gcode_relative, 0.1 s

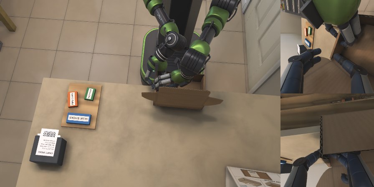R 565 -112 46, 62 2 -79, 1 100 3, 4, tips 0 -11 144, 12 10 144, -12 10 143. L 599 -91 127, 15 -70 -70, -14 69 -71, 32, tips 0 25 146, 12 -24 147, -12 -23 146. Base. Camera 1063 -115 1193, -37 -5 -93, -10 99 -2

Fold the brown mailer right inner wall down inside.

T1 G91 G1 X0.0 Y0.0 Z0.0 A0.0 B0.0 C0.0 S0.0
T2 G91 G1 X0.0 Y-5.6 Z-2.2 A-0.1 B0.2 C0.0 S31.9
